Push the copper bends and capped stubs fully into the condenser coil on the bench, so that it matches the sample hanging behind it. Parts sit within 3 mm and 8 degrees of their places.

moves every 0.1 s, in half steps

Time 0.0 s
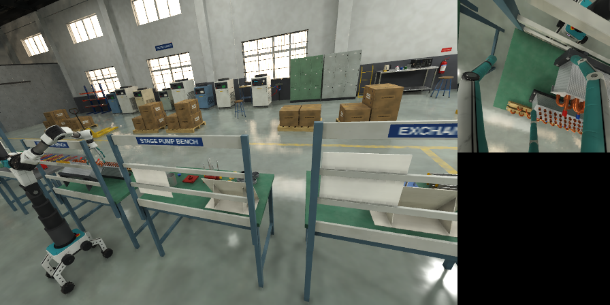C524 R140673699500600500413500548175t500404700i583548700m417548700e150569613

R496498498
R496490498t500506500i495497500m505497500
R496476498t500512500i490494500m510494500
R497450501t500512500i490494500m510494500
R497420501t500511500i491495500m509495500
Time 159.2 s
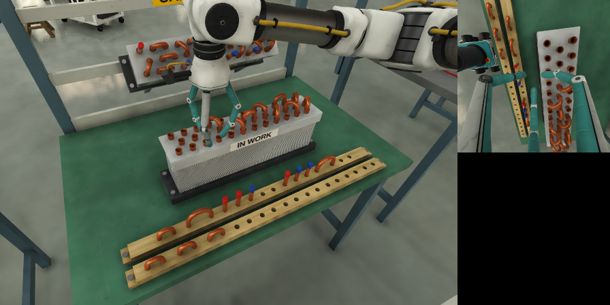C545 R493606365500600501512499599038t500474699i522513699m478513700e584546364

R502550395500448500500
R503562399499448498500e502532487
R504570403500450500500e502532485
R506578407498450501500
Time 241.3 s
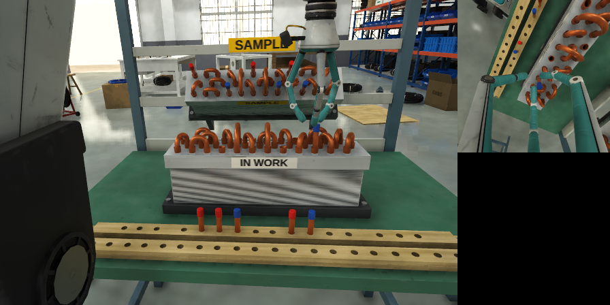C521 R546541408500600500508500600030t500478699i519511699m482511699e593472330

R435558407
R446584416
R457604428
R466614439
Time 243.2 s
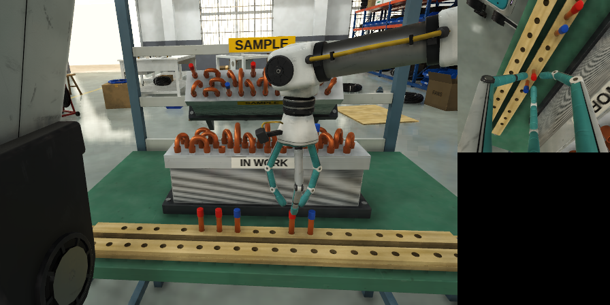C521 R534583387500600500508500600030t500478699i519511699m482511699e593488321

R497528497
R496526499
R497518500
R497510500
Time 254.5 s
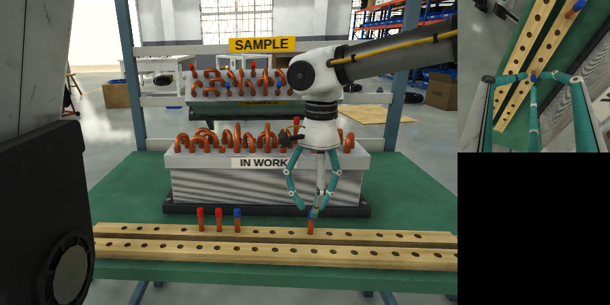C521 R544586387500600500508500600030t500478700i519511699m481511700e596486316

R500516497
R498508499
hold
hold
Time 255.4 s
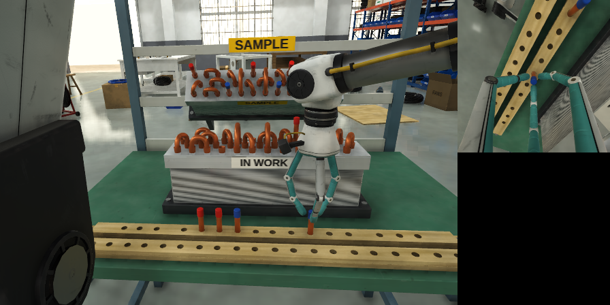C521 R544588387500600500508500600021t500483700i515509699m485509699e596487316

Rt500505500i496498500m504497500
Rt500505500i496498500m504498500
Rt500505500i496498500m505498500
Rt500501500i500499500m501500500
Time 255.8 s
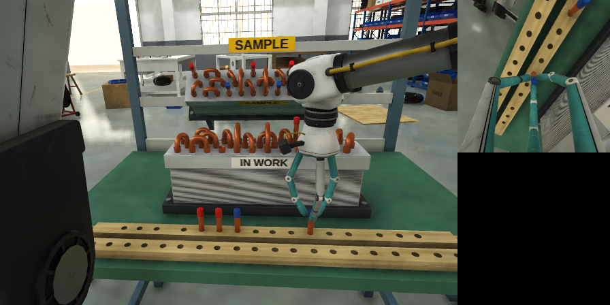C521 R544588387500600500508500600013t500489700i512507700m488507700e596487316

Rt500504498i494496497m506496497
Rt500507497i491494496m509494496
R497492497
R497478497i492496497
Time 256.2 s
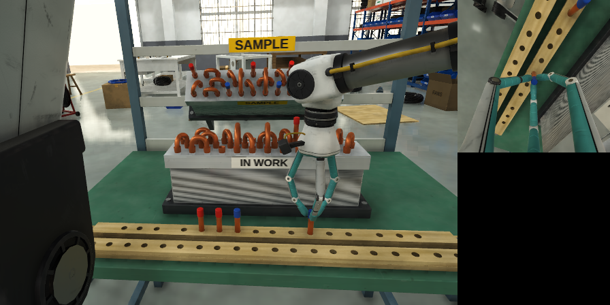C521 R544588387500600500508500600011t500489699i511506699m489506699e596487316

R498454499
R498428499
R498402499i492495497
R496380502e518448495
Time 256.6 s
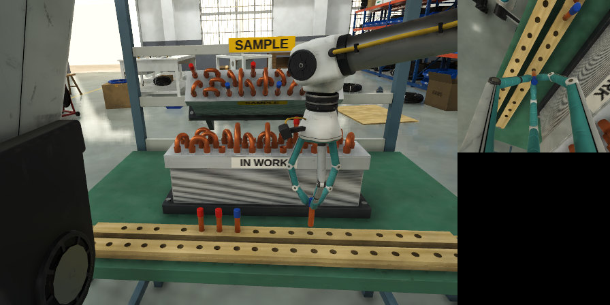C521 R544581387500600500508500600011t500489699i511507699m489506699e597483315

R495364509
R493358518
R489358528
R486360538
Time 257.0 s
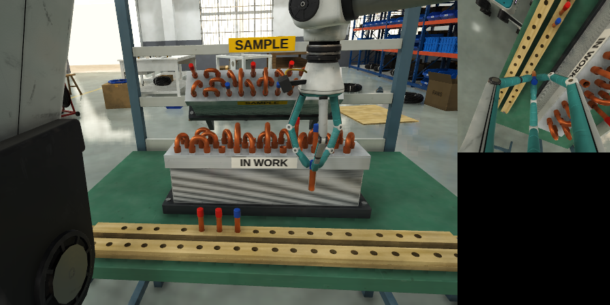C521 R543557389500600501508499600011t500489699i511506699m489506699e599475317

R482364548
R477370560
R470386577
R463410598e455484594
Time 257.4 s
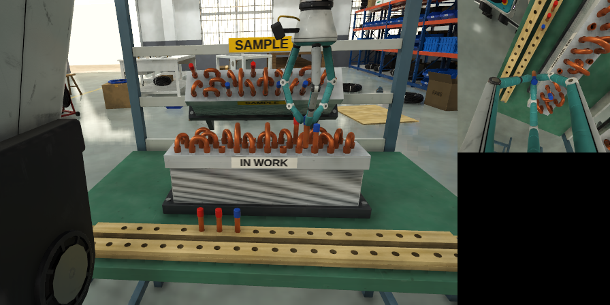C521 R540535399500600500508500600011t500489699i511506699m489506699e596471326

R456446605
R458486604
R466526579
R478558547
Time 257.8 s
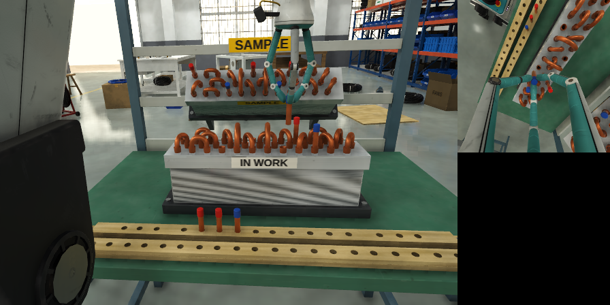C521 R535530414500600499508501600011t500489699i511506699m489506699e586471342

R489568519
R496560505
R498542499
hold
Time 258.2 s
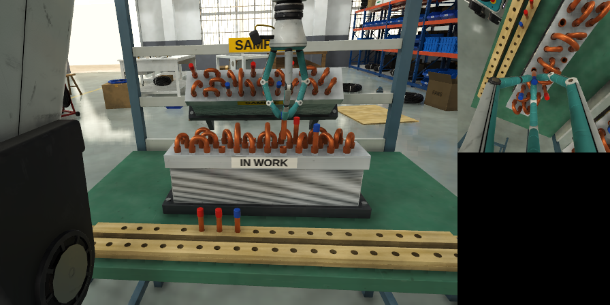C521 R533541418500600499508501600011t500489699i511506699m489506699e584476343

R497508497
R497502497
hold
hold
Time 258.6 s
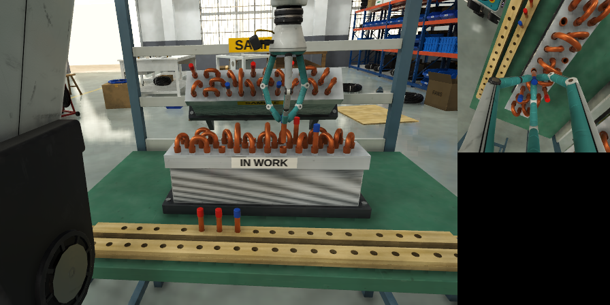C521 R533543418500600500508500600011t500489699i511506699m489506699e584476343

hold
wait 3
R498502499
R498508499
R498512499
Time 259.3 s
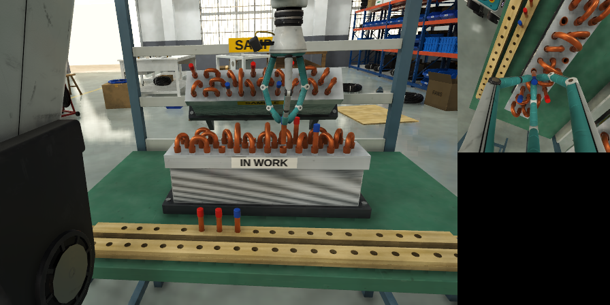C521 R533544418500600500508500600011t500489699i511506699m489506699e584477342

R497512497
R497512497
R498512499
R498512499
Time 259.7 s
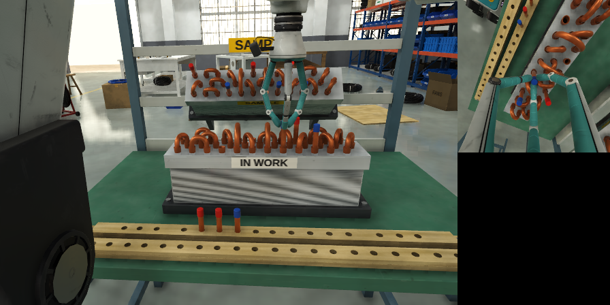C521 R533546418500600500508500600011t500489699i511506699m489506699e584478342

R498512499
R497508497
R497506497
hold
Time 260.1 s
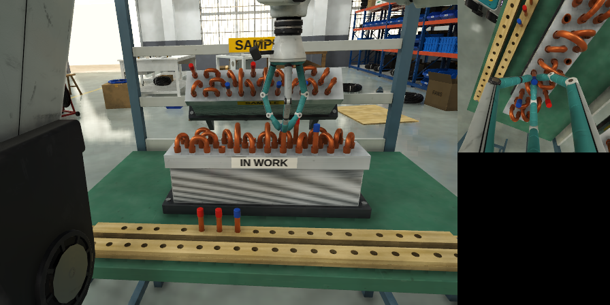C521 R533548418500600500508500600011t500489699i511506699m489506699e584478342

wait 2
Rt500504499i494497498m507497498
Rt500501499i498499499m502499499
Rt500499500i501500500m499500500
Rt500499500i501501500m499501500
Rt500498500i502501500m498501500
Rt500498500i502501500m498501500
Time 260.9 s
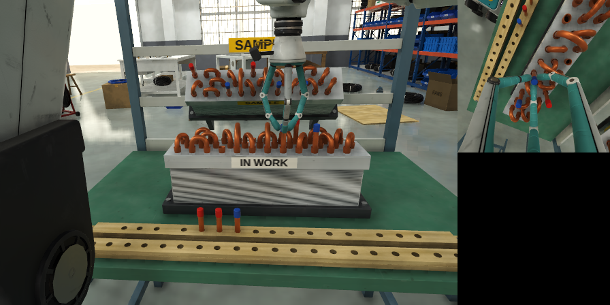C521 R533548418500600500508500600015t500488699i513508699m488507699e584479342

Rt500494500i505502500m496503500
Rt500494500i503502500
hold
hold
R498496499
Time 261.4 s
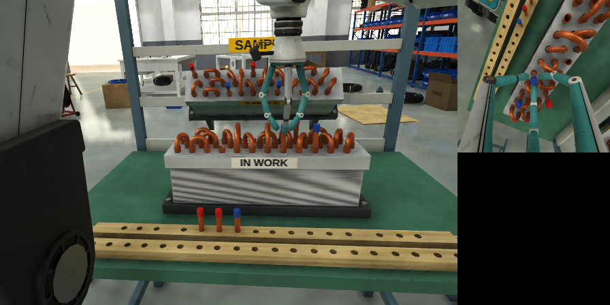C521 R533548418500600500508500600025t500481699i516510699m484510699e584479342

R498486499
R495472496t500498500i502501500m498501500
R478454486
R453446472i502501500m498501500e502478507
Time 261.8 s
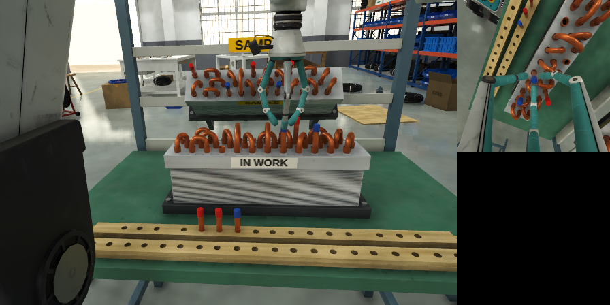C521 R532544417500600500508500600029t500479699i518511699m482511700e584478342

R423458454
R400480442
R389508432
R388530431
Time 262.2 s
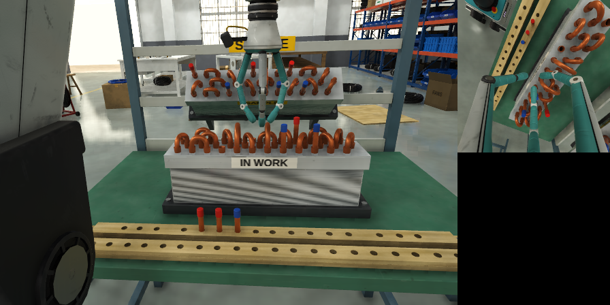C521 R516541408500600500508500600030t500479699i518511699m481511700e583477345

R396554433
R408574435
R421592442
R433606447
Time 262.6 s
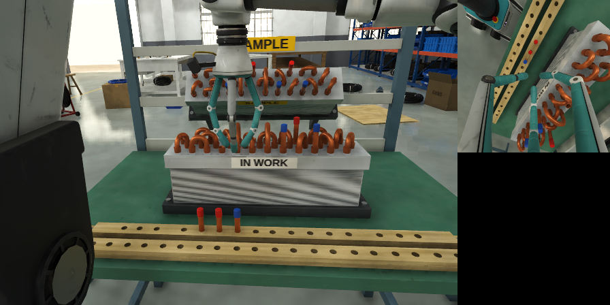C521 R502554398500600500508500600030t500479699i518511699m481511700e577485347

R441614452
R450616457e478560486
R462612467e481552486
R473604476
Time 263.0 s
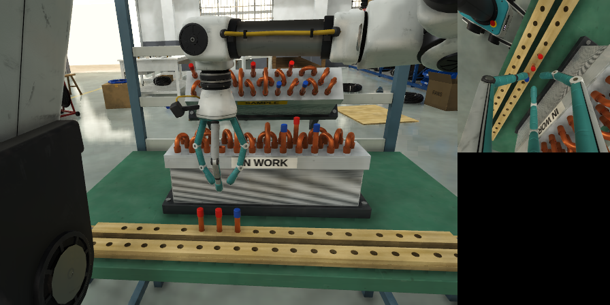C521 R494573392500600500508500600030t500479699i518511699m481511700e573495346

R485580487
R492556493
R497530497
hold
